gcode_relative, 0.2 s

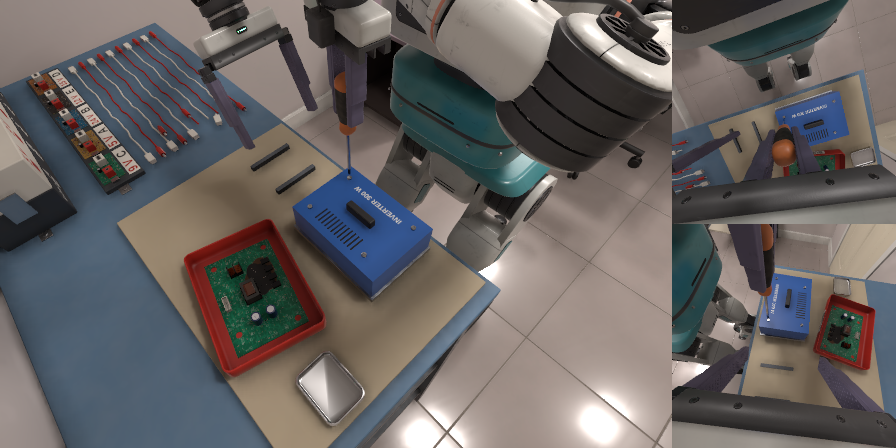R 351 -170 172, 0 50 -87, 100 0 0, 127. L 297 -51 233, -1 0 -100, 17 98 0, 29. Base. Camera 615 302 614, -35 -45 -82, -74 67 -5

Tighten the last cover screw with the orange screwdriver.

T2 G91 G1 X0.0 Y0.0 Z0.0 A0.0 B0.0 C23.8 S0.1
